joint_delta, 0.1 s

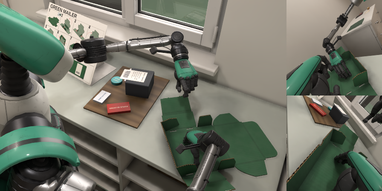R joints 75 44 -75 84 100 -57 -49, 556 -115 795, 2 3 -100, 21 98 3, 96, tips 15 -10 122, 21 104 125, 4 104 125, -13 106 122, -28 104 102. L joints 85 22 -62 49 122 -86 -79, 596 48 935, -8 -35 -93, 21 91 -36, 27, tips 16 -18 106, 16 -77 108, 6 -44 74, -10 -40 66, -22 -39 60. Torso joints 199. Base. Camera 136 -596 1618, 31 68 -66, 91 -41 1

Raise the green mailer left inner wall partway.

R497489491484495496499499t501502500i500502500m499505500r500500500l500500500 L528474468520445523542501t500501500i500500500m500500500r500499500l501500500 T499 B500500500
